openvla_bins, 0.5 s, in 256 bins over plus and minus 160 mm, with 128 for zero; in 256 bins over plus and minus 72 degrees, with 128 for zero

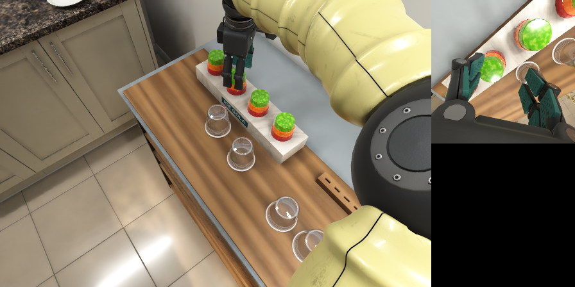R 58 -186 716, 4 49 87, -33 83 -46, 70. Camera 1566, -3 -49 -87

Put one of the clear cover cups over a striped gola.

131 222 83 128 128 128 169
